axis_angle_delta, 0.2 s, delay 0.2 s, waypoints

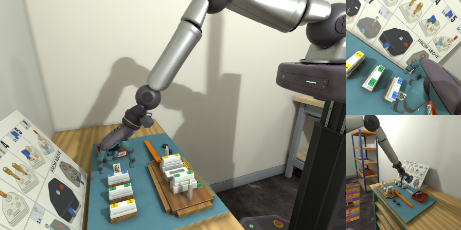R 700 47 842, 0 0 -100, 96 27 0, 49, tips 15 3 124, 15 91 125, 6 44 74, -10 40 66, -21 39 60. Camera 566 554 1180, -8 -94 -33, -100 8 -1

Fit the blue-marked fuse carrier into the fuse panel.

position: 0.0 -0.1 -2.6; gripper: 4.9; index: 0.1 0.0 0.0; middle: 0.0 0.0 0.0; ring: 0.0 0.0 0.0; little: 0.0 0.0 -0.1
